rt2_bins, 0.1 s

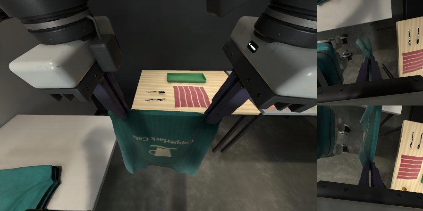R 319 -106 386, 16 7 -99, 99 0 16, 6. L 319 108 385, 16 -7 -98, 99 0 16, 8. Base. Camera 153 6 574, 71 5 -70, 7 -100 0

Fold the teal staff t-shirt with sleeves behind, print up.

0 128 128 128 128 128 128 240 128 128 128 128 128 128 240 139 128 128
